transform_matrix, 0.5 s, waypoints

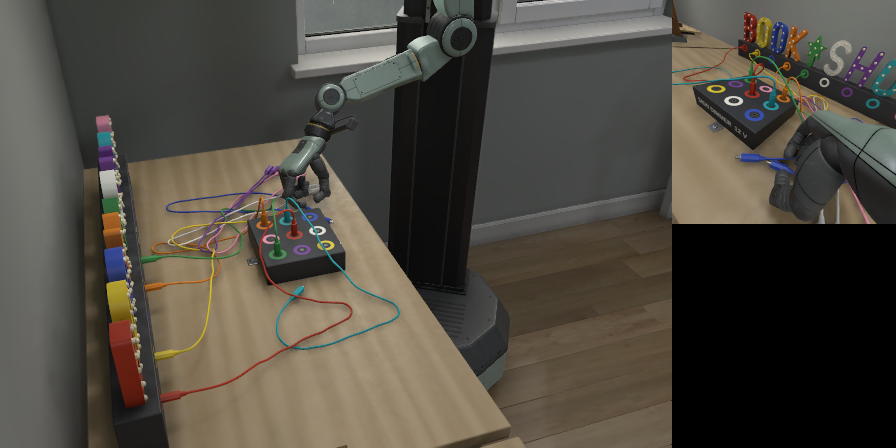R 393 -237 17, 22 26 -94, 76 -65 0, 10, tips 22 35 129, 23 77 131, 8 52 89, -14 48 80. Base. Camera 1710 186 840, -82 -22 -53, -26 97 -1
matrix: 0.615 0.757 0.222 0.393 0.711 -0.654 0.259 -0.237 0.341 -0.001 -0.940 0.017; gripper: 0.010; thumb: 0.022 0.035 0.129; index: 0.023 0.077 0.131; middle: 0.008 0.052 0.089; ring: -0.014 0.048 0.080
base: 0.000 0.000 0.000

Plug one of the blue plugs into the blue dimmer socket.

matrix: 0.614 0.757 0.225 0.388 0.713 -0.654 0.254 -0.230 0.339 0.005 -0.941 0.005; gripper: 0.011; thumb: 0.022 0.036 0.129; index: 0.023 0.078 0.131; middle: 0.008 0.052 0.090
base: -0.001 0.000 0.000
